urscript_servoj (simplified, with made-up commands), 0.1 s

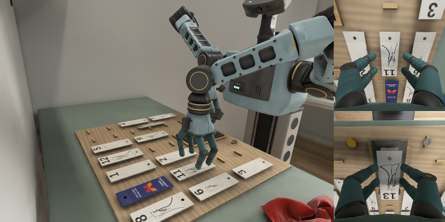R joints 140 17 -122 127 -53 56 173, 308 -37 89, 0 0 -100, -1 100 0, 44, tips 19 -30 131, 19 30 131, -19 30 131, -19 -30 131. L joints 125 25 -133 95 -58 64 141, 493 133 59, 0 0 -100, -1 100 0, 55, tips 19 36 131, 19 -36 131, -19 -35 131, -19 36 131. Torso joints 580. Base. Camera 837 515 357, -51 -80 -31, -85 53 3
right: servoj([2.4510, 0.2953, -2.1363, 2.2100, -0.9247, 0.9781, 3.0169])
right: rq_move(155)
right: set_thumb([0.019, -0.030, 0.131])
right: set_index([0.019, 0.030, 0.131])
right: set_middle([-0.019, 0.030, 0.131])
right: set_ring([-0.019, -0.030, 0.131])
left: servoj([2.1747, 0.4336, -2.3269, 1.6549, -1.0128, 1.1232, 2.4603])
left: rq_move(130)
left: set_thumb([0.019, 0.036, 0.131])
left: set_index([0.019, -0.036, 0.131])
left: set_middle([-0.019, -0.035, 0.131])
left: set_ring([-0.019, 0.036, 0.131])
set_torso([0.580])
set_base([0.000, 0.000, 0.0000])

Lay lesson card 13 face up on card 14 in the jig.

right: servoj([2.4511, 0.2923, -2.1405, 2.2115, -0.9267, 0.9715, 3.0183])
right: rq_move(189)
right: set_thumb([0.019, -0.026, 0.130])
right: set_index([0.019, 0.022, 0.129])
right: set_middle([-0.019, 0.022, 0.129])
right: set_ring([-0.019, -0.022, 0.130])
left: rq_move(129)
left: set_middle([-0.019, -0.036, 0.131])
set_base([0.000, 0.000, -0.0003])
